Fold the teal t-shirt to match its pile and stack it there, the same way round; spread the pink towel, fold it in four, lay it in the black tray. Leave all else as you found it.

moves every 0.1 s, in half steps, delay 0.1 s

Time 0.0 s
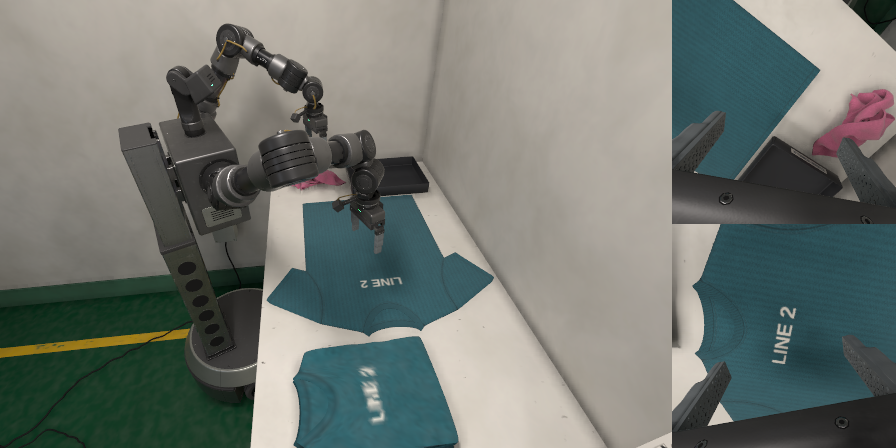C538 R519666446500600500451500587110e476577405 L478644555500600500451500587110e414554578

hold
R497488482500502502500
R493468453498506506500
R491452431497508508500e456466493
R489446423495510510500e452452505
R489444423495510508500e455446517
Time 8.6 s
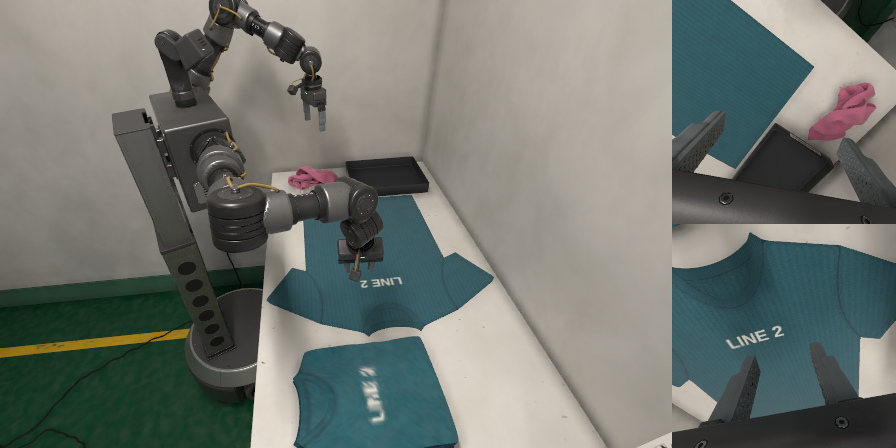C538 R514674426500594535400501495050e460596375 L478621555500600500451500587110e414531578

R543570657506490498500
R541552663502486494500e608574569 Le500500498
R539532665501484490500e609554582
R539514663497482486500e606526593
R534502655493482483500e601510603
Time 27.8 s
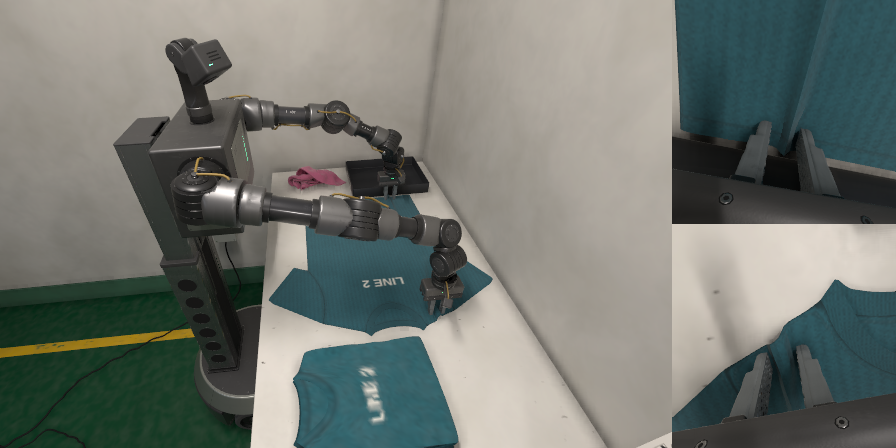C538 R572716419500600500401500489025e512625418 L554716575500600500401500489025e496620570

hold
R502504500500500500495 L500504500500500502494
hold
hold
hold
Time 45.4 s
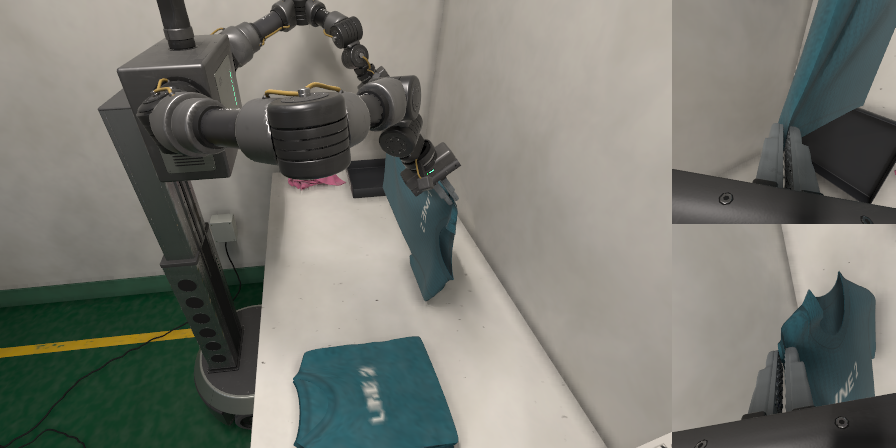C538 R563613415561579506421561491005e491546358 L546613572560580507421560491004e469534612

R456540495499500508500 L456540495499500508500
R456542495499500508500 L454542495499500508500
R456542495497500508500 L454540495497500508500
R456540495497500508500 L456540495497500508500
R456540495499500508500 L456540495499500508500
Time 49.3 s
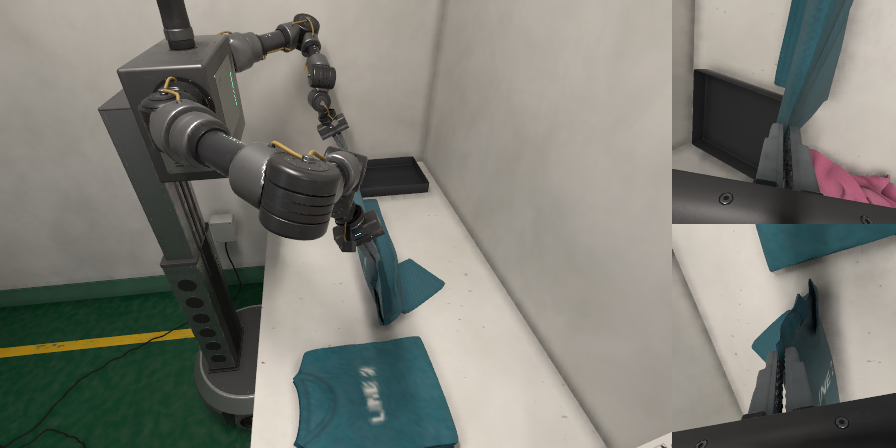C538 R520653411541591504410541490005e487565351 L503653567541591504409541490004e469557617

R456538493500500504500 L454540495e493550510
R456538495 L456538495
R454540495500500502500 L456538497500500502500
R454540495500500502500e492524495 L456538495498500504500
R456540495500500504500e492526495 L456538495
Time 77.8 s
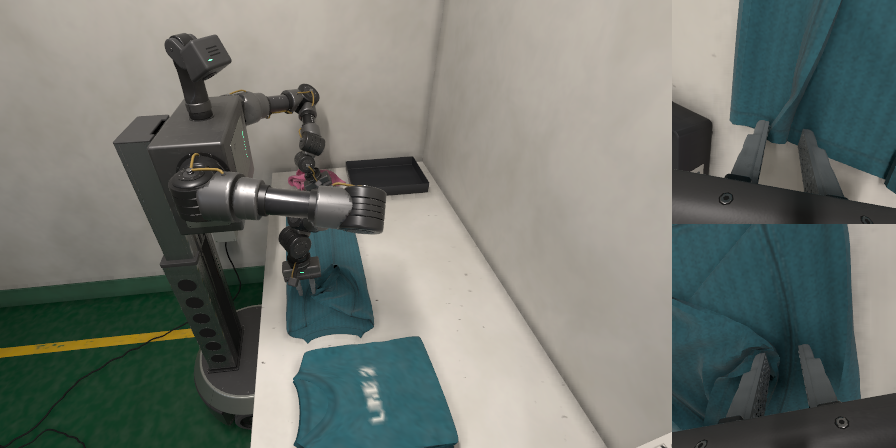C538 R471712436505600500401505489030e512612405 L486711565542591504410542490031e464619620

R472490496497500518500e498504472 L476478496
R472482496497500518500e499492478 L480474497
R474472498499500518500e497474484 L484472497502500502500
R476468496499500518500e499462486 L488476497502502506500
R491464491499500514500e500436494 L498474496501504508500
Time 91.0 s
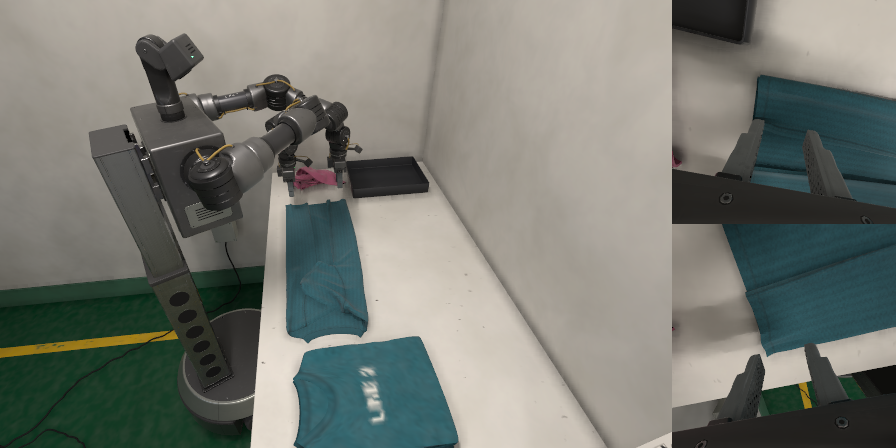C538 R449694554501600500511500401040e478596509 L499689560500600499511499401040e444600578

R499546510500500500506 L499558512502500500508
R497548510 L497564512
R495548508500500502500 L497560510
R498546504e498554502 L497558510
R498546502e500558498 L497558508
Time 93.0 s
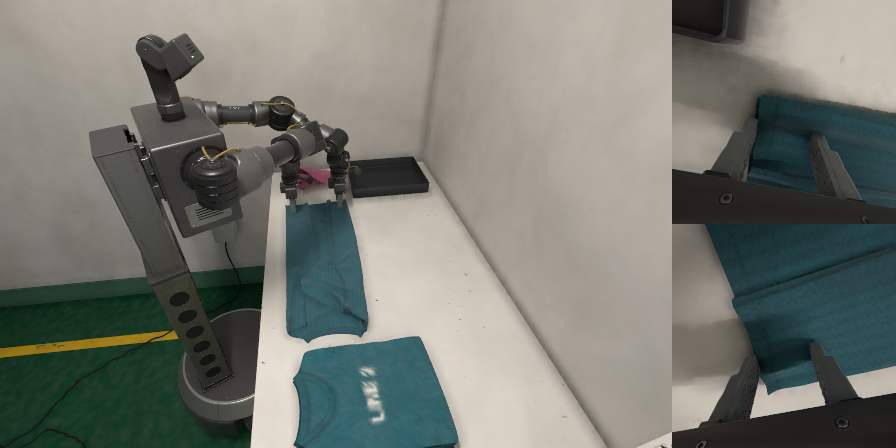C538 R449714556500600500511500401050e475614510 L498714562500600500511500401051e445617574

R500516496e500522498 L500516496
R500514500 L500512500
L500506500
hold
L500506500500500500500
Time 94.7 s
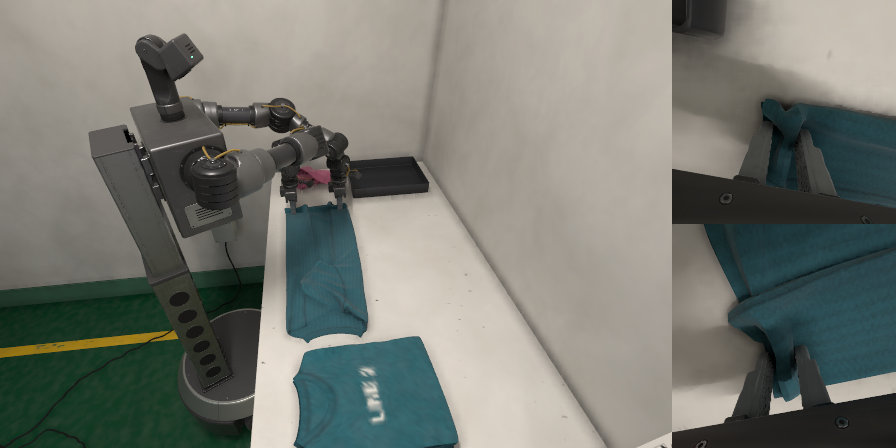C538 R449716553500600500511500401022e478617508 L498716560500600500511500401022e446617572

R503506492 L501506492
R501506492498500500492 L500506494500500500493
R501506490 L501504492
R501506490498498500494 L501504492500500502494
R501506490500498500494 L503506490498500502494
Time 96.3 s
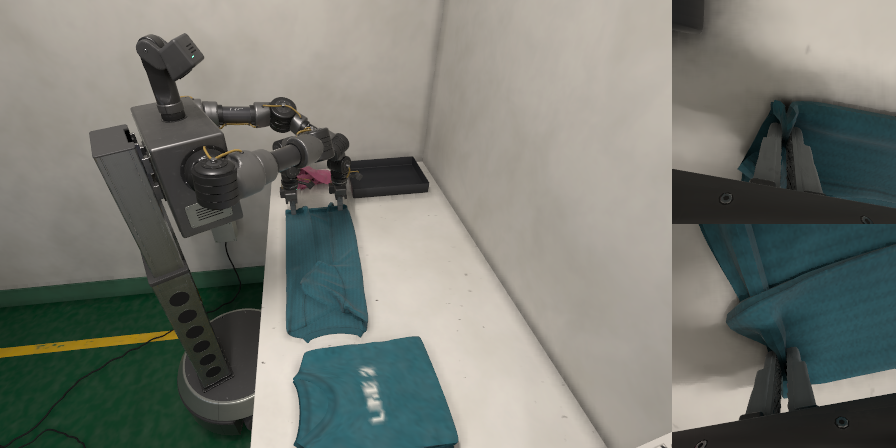C538 R450712548500600501511501401008e483616505 L499713555500600500511500401007e447615570

R502454474 L501460482
R502454472498498500500 L501460480500498500500
R504456470498496500500 L501460480500496500500
R500456468500494502500 L499460478500494500500
R500458464500494500500 L498460478500494500500
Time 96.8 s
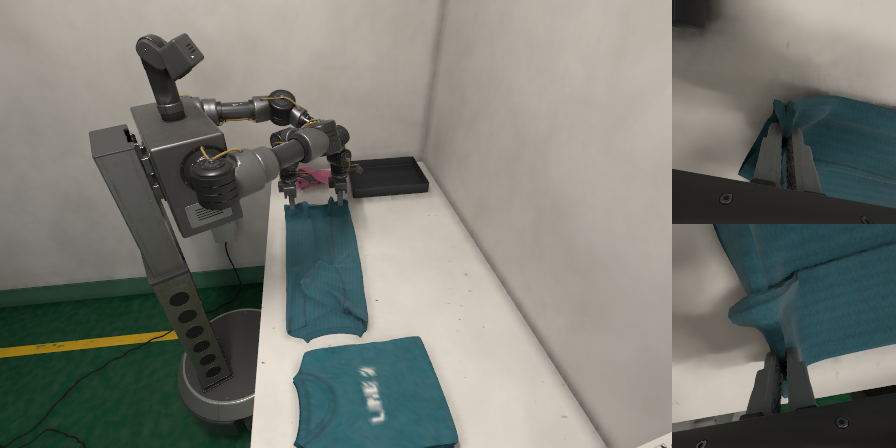C538 R451701541500600500513500401008e489608501 L499703550500600500513500401007e447608570

R501458462500492500500e519452485 L498460478500494500500e500484502
R501460462498490500500e513440487 L496460476498492500500e500472500
R501460460498490500500e513444483 L496460478498492500500e500470494
R501460460498492500500e519458479 L496458478500492500500
R501460460500492502500e518466477 L496460474500490500500
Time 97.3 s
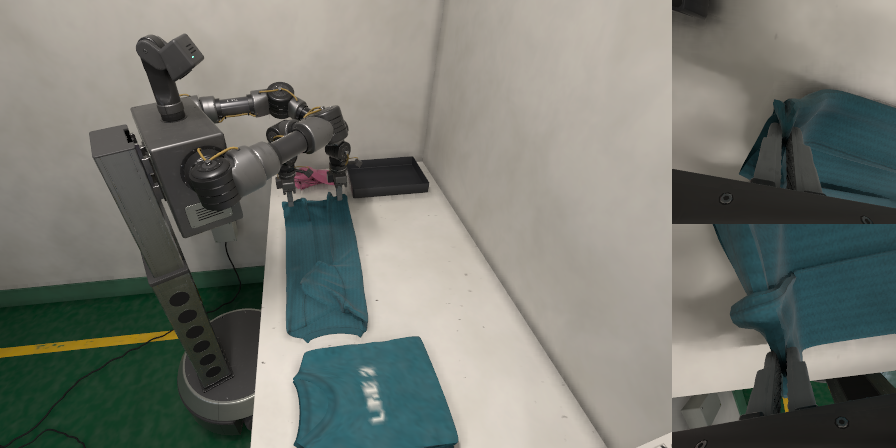C538 R451691531501600500520500402008e493596497 L498693544501600500520500402007e447601570

R503460460500490502500 L496460474500490500500
R501460460500490500500 L496462476500490500500e501468490
R501460462498492500500e507452480 L496462478500492502500e501462486
R499460460498492500500e503440480 L496460476500492502500
R501458460500490500500e501440478 L496458476500490500500
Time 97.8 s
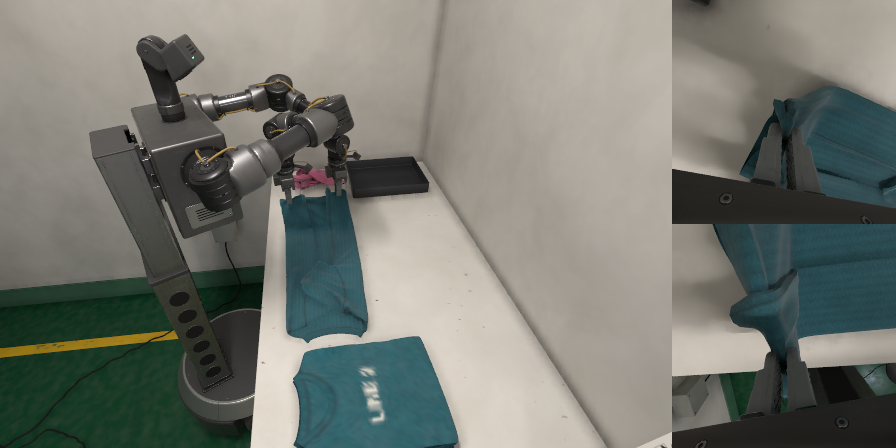C538 R451681522500600500527500404008e496585491 L497683538500600500527500404007e447593567

R501460460500490500500 L496460476500490500500e499466488
R503460460498490500500 L496462476500490500500e497458486
R500464464498492502500 L498464478500492500500
R500468468500494500500 L495468482500492500500
R500476476500494500500 L497476486
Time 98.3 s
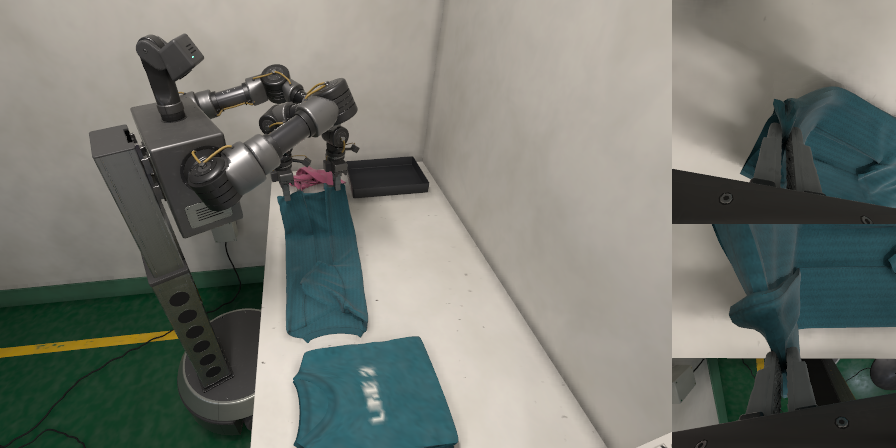C538 R451672512500600500534500406008e498576484 L496674533500600500535500406007e447585564

R501484484 L497484492500496500500
R501492492 L498490496
L500496498
hold
hold
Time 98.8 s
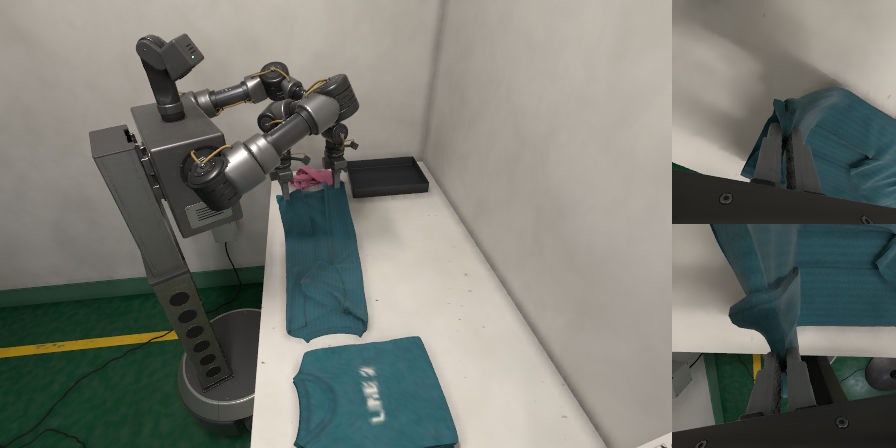C538 R452669510500600500536500407008e499574483 L496672531500600500536500407007e447584564

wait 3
R498500502 L500500502
R498500504500498500500 L498500504 B500500498
B500500496
R498498502 L498500504500498500500 B500500494
R498498502 L498500506 B500500492
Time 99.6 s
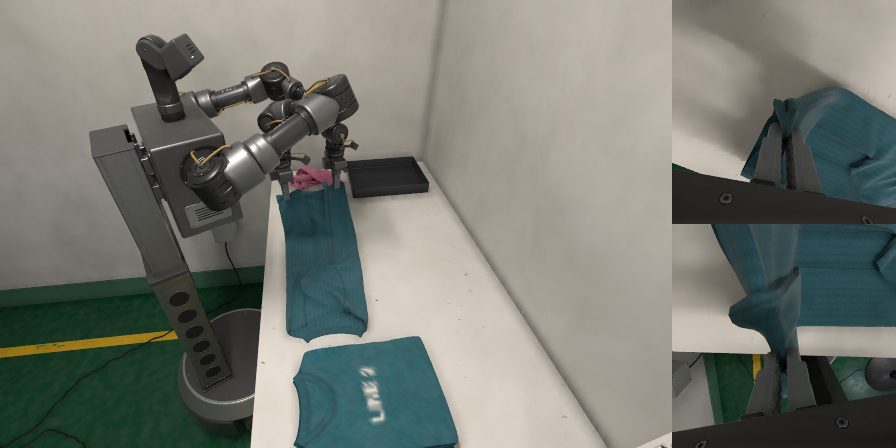C538 R452669510500600500536500407008e499574482 L496672531500600500536500407007e447584564

R498500504500498500500 L495500510500498500500 B500500489
R495500508500496500500 L493498512500496500500 B500500487
R493500510500496500500 L491500515 B500500485
R493500512500494500500 L491500519500496500500 B500500484
R493500514500494500500 L488500523500494500500 B500500482
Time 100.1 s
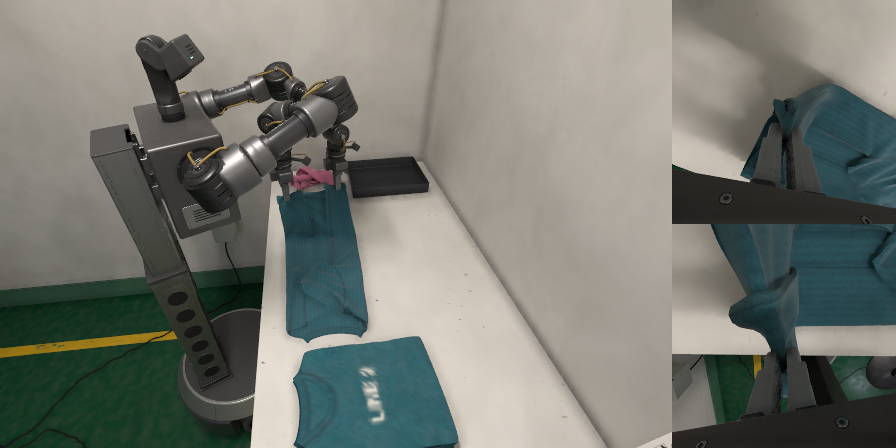C538 R452669509500600500534500406008e498574479 L497672529500600500534500406007e450584564

R493500518500494500500 L488498527500492500500 B500500481
R491498519500494500500 L486500529500492500500 B500500479
R489498519500492500500 L484500533500492500500 B500500478
R489500521500492500500 L484500533500492500500 B500500477
R489500521500490500500 L483498537500492500500 B500500477
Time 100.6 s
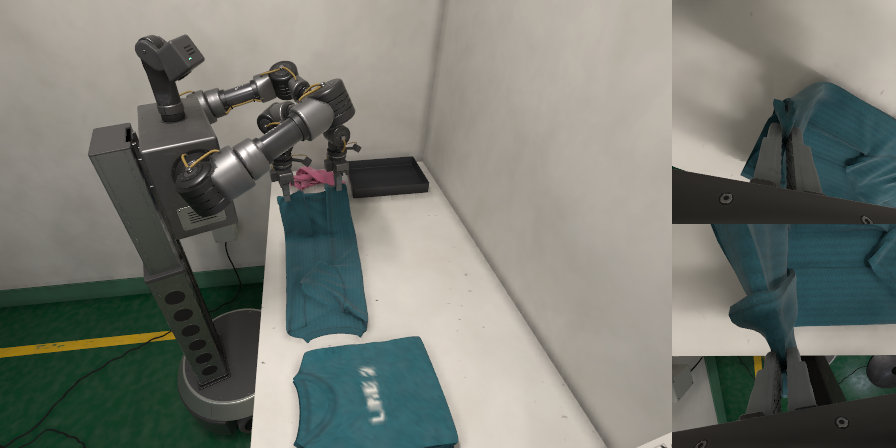C538 R453669507500600500533500406008e495574473 L498672527500600500533500406007e455584567

R488500523500490500500 L481500539500492500500 B500500476
R488498525500490500500 L481500541500490500500 B500500475
R488500527500490500500 L481500541500490502500 B500500474
R488500525500490500500 L481498541500490502500 B500500475
R488500525502490500500 L479500541500490500500 B500500475
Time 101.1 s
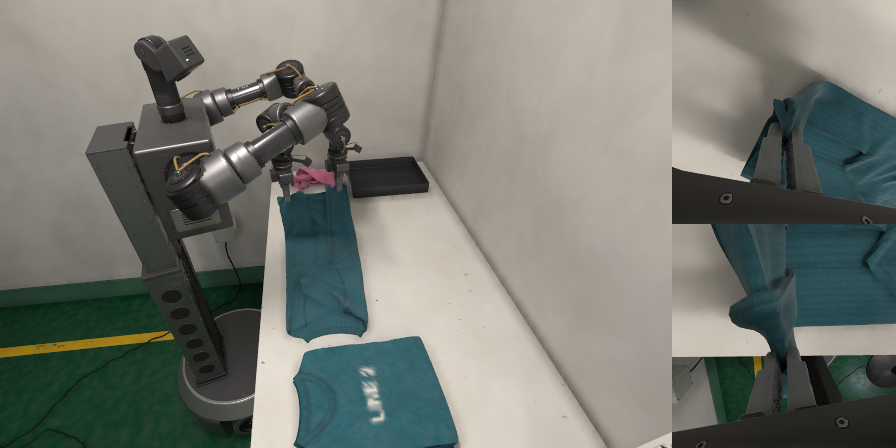C538 R453669507500600500532500405008e492574468 L498672526500600500532500405007e460584570

R486498527502490500500 L479500543500490500500 B500500475
R486498527500490500500 L479500543500490500500 B500500475
R486500525500490500500 L481498543500490500500 B500500476
R488500525500490500500 L481500543500490500500 B500500477
R488500525500490500500 L481500541500490500500 B500500478
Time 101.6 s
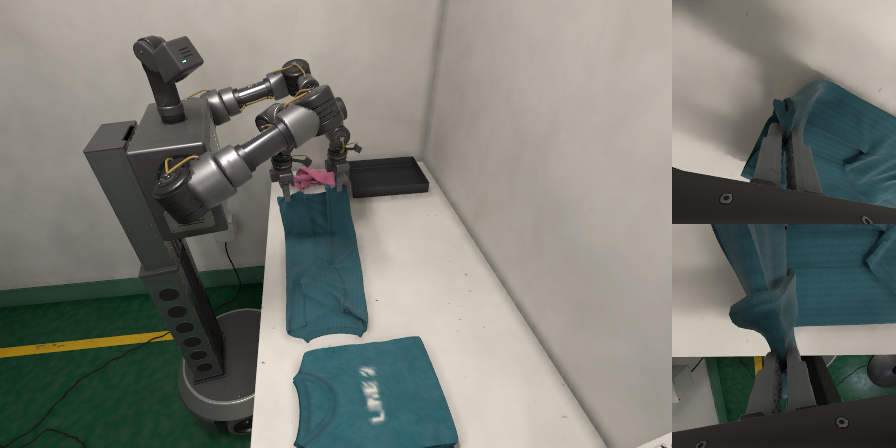C538 R453669507500600500532500405008e487575463 L498672526500600500532500405007e465584574

R488500525500490500500 L481500539500490500500 B500500479
R488500523500490500500 L481498539500490500500 B500500480
R488500523500492500500 L483498537500490500500e484492533 B500500482
R491500521500492500500 L484500535500492500500 B500500484
R491500519500492500500e485492519 L486500531500492500500 B500500486
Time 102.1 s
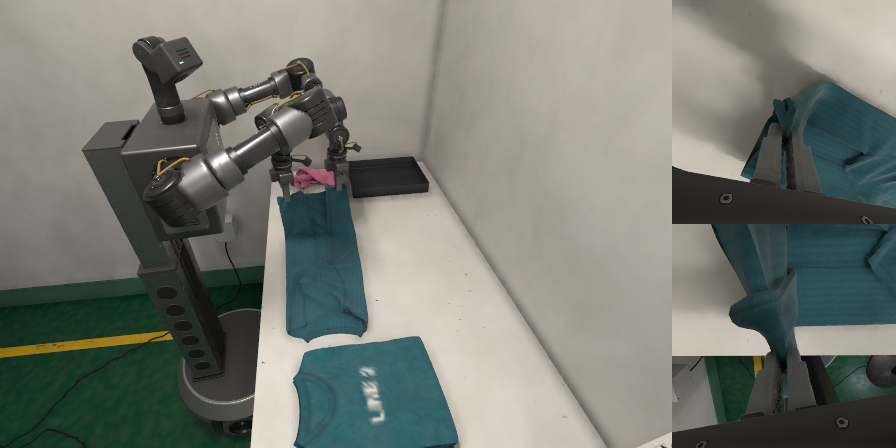C538 R452670508500600500533500406008e483575461 L498672527500600500533500406007e468583577

R491498517500492500500e489494515 L486500529500492500500 B500500487
R491498515500494500500e489496515 L488500525500494500500 B500500489
R493500514500494500500 L488500523500496500500 B500500491
R495500512 L491500519500496500500 B500500494
R495500510500496500500 L493500518502496500500 B500500495
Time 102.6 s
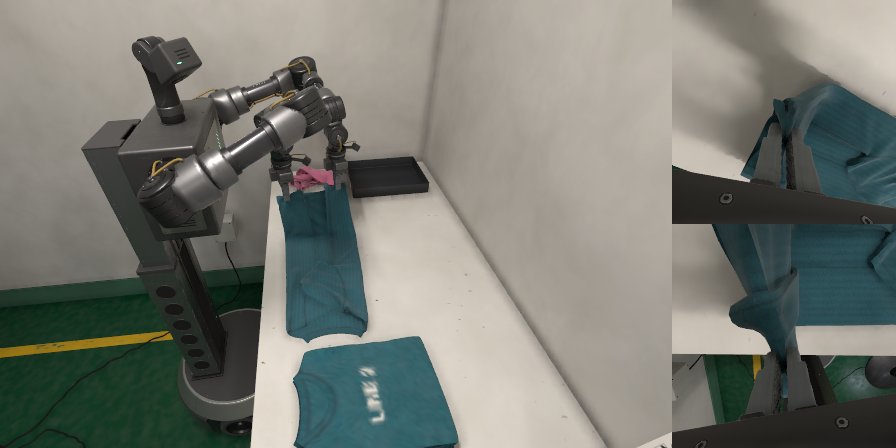C538 R452669509500600500535500406008e480574461 L497672529500600500534499406007e469583580

R495498510 L493500512502496500500
R496500506502498500500 L495500510
R498500504502498500500 L495500508500498500500
R498500504500498500500 L497500508
hold
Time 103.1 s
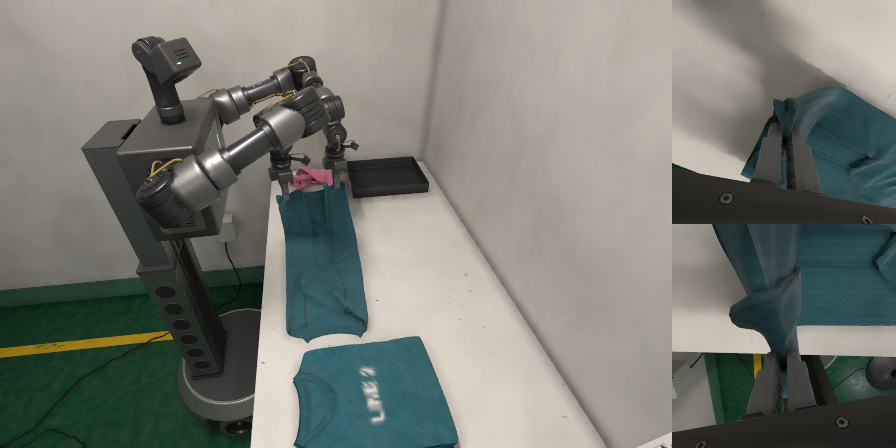C538 R451669510500600500536500407008e480575462 L496672531500600500536500407007e469583582

hold
hold
hold
hold
B500500494
B500500484
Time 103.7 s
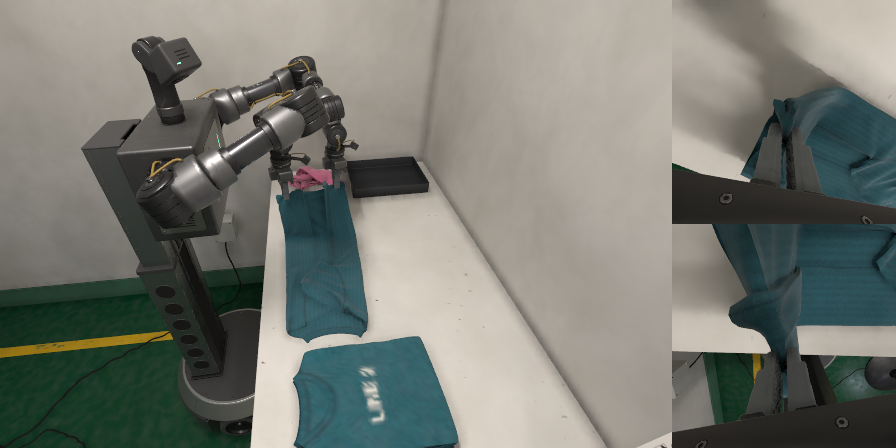C538 R451669510500600500536500407008e479574462 L496672531500600500536500407007e469583581

B500500470
B500500457
L502500494 B500500446
R500500496 B500500437
B500500430
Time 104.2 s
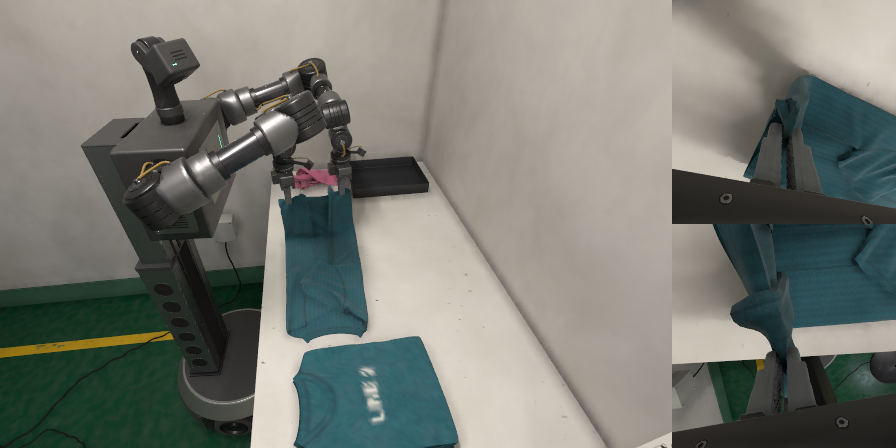C538 R456669500500600500523500403008e476574446 L503672514500600500523500403007e485583565

L498498498 B500500424
B500500421
B500500419
B500500421
L500500500 B500500424
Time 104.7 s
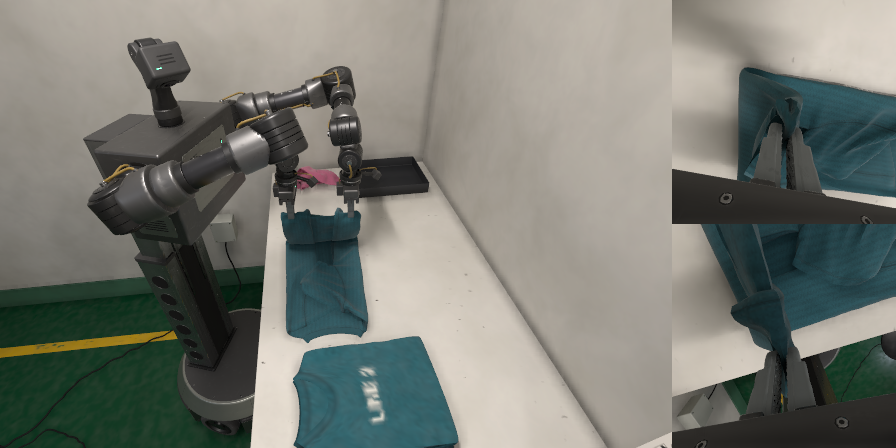C538 R460670477500600500495500400007e464575419 L509672478500600500495500400007e506583532

B500500429
B500500437
B500500447
B500500458
L500500504 B500500470
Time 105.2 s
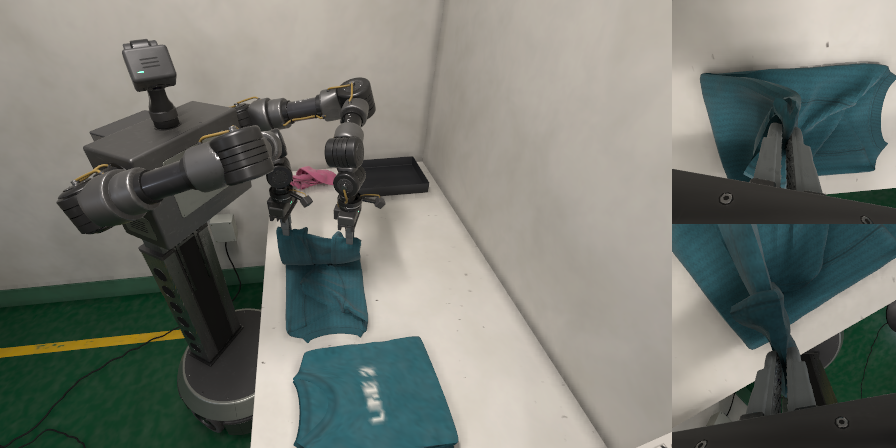C538 R458670458500600500473500404007e450575402 L506672448500600500472500404007e515583503

B500500482
hold
L502498504
hold
hold
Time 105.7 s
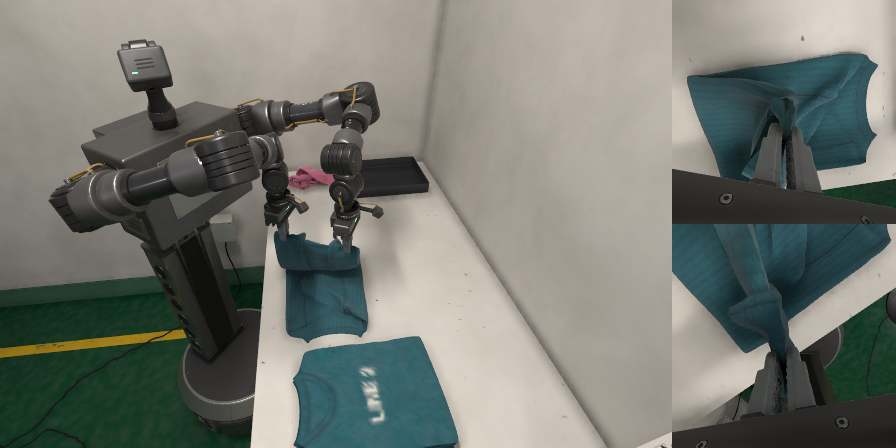C538 R457670455500600500468500405007e448575400 L505672443500600500468500405007e516583499

L498500498
hold
hold
hold
hold
hold
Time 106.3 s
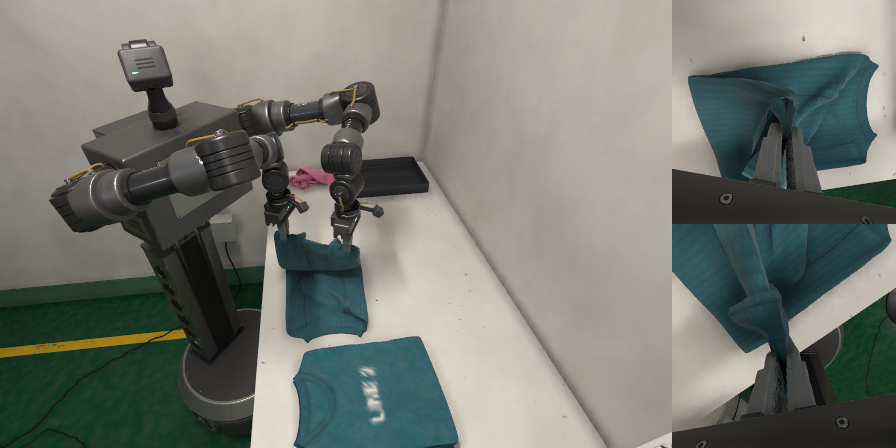C538 R457669455500600500469500405007e448574400 L505672443500600500468500405007e516583499

Le504510504
Le506526502
Le508534505
R500502498 L500502498
R501504492502498500500 L502504498502498500500
R501510484504494500500 L502510494504494500500e495494484
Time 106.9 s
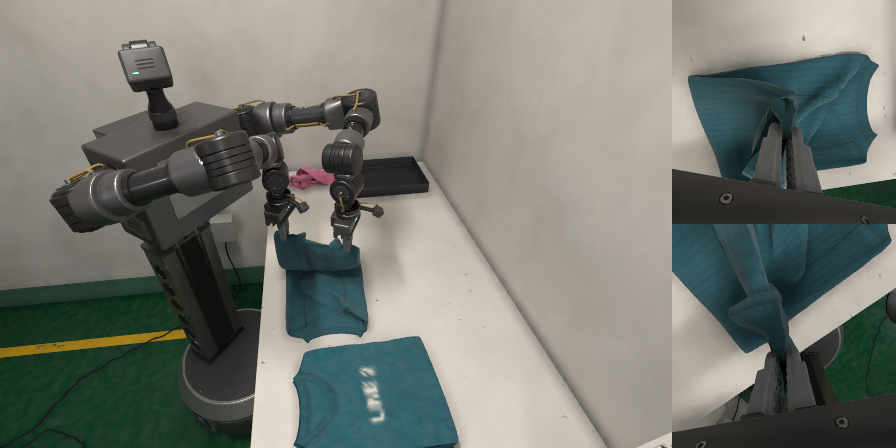C538 R457670455500600500469500405007e448575399 L505672443500600500468500405007e517589499

R503514478504490500500 L505516490504490498500e494494478
R506520470506488498500 L507520484506488498500e490488469
R506524468508486499500 L509522487506488500500e488490467
R506526464508484499500 L509522485506486500500e490502467
R506524464508484501500 L509524485506486498500e492516467
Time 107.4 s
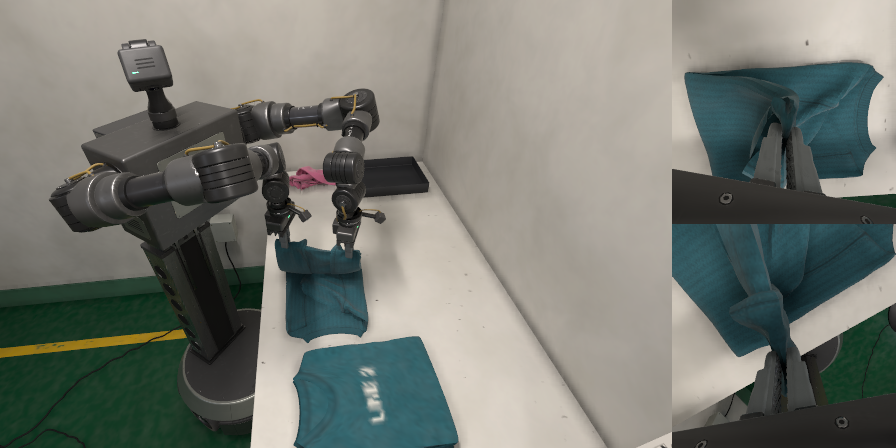C538 R458674448500600505478505403007e448579389 L507677440500600505477505403007e515587492

R506524464508484501500 L509526485508486499500e492522465
R506524464508486499500 L509526485508486499500e490522463
R506526464508484499500 L509526485508486501500
R507526462508484499500 L509524485506486498500
R506526464508486501500 L509524485506486498500
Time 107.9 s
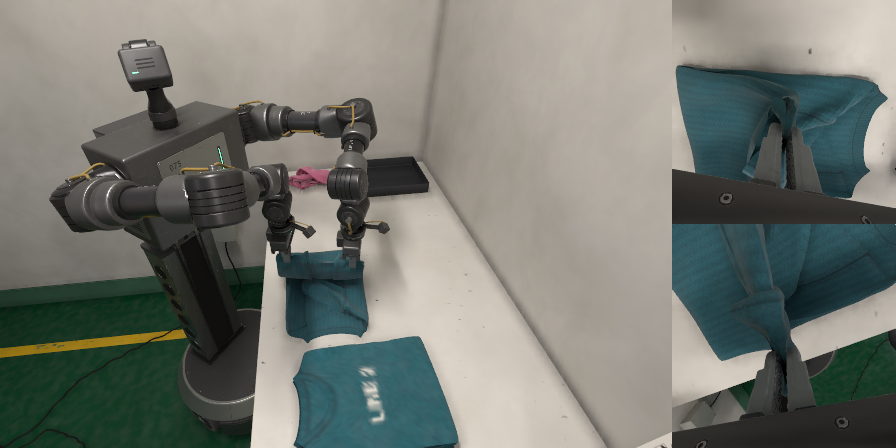C538 R460681439499599512492512401007e445585377 L509683436499599511489511401007e512592484

R506526466508488499500 L507526484508486499500
R506530466508488499500 L507528484508486499500
R504532466510490499500 L507530482508488499500
R504534468510492501500 L507530480508490499500
R506538470510492501500 L507532478508492501500
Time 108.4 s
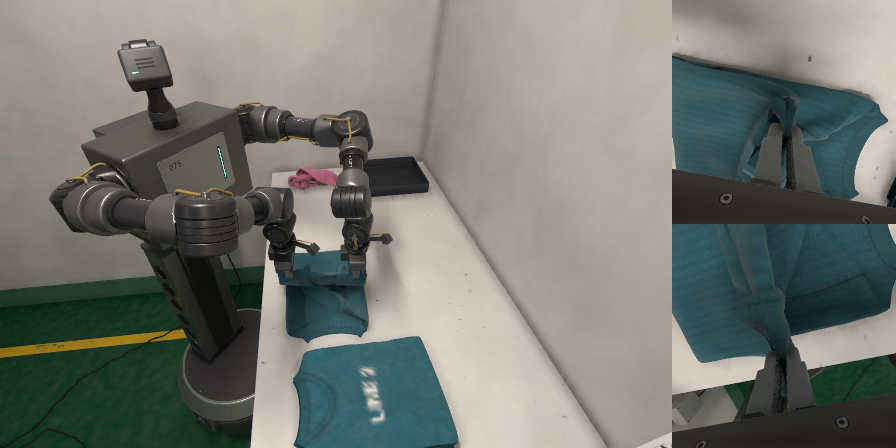C538 R461688431498598519502519402007e442592366 L511690432499598518501518402007e508598474

R506540472508494499500 L505534478508494501500
R506540472508496499500 L503536478508494499500
R506540472508496499500 L503538478510494499500
R506540472510496501500 L503538478510494499500
R506540470508496501500 L503538478510496499500
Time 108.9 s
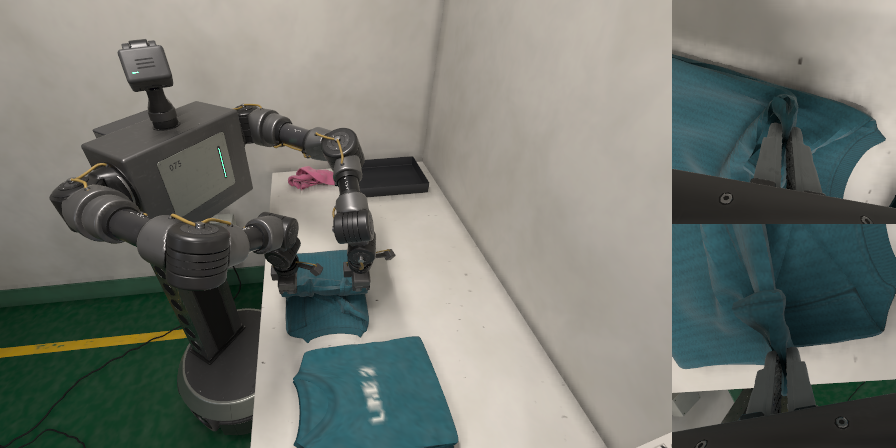C538 R463698424497597526507526404007e438601358 L512699427497597525506525403007e499607461

R506540472508496499500 L503538478510496499500
R506538474508496499500 L503536478510496499500
R503534478508496501500 L503532482508496499500
R503524482506498500500 L501522484
R503516488504498498500e494508494 L501514490502498498500e462528475
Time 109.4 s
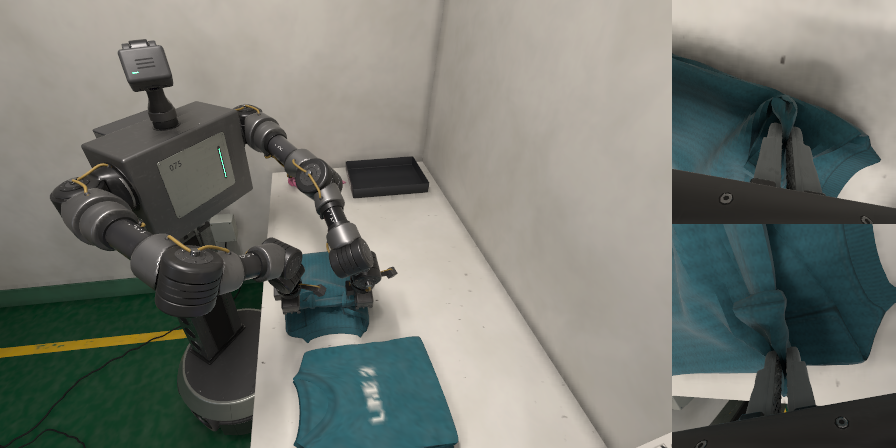C538 R464707418496594533510533406007e434609353 L513708422496594533510533406007e481621446

R502508494 L502506496e487506491
R502504498
L502500500
hold
hold
